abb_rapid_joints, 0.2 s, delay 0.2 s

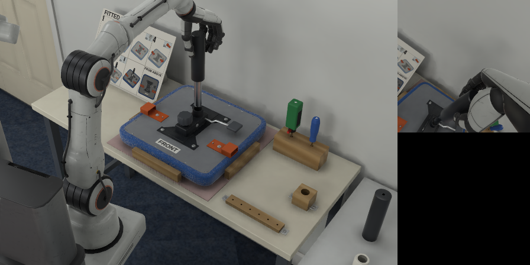R joints 7 5 84 -24 63 -7, 675 -70 389, 1 -1 -100, 97 -26 2, 38, tips 22 37 177, 30 97 178, 6 96 178, -18 90 173, -39 92 155. Torso joints 420. Base. Camera -748 -687 1298, 71 30 -64, 40 -92 0
MoveAbsJ [6.5,4.9,83.6,-23.7,63.3,-6.8], vmax, fine, tool0;
g_MoveTo 38.4;
Set_thumb [21.7,36.5,176.6];
Set_index [30.0,96.6,178.4];
Set_middle [5.6,95.7,178.3];
Set_ring [-17.6,89.7,172.9];
Set_little [-39.2,91.9,154.9];
Set_torso [419.9];
Set_base [0.0,0.0,0.0];

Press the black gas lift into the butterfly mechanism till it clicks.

MoveAbsJ [6.7,4.9,85.9,-22.5,60.6,-6.5], vmax, fine, tool0;
g_MoveTo 23.6;
Set_thumb [24.6,70.2,165.7];
Set_index [28.8,74.9,171.7];
Set_middle [6.2,83.9,173.4];
Set_ring [-17.6,89.6,173.0];
Set_little [-39.2,91.5,154.9];
Set_base [-0.1,0.0,0.0];
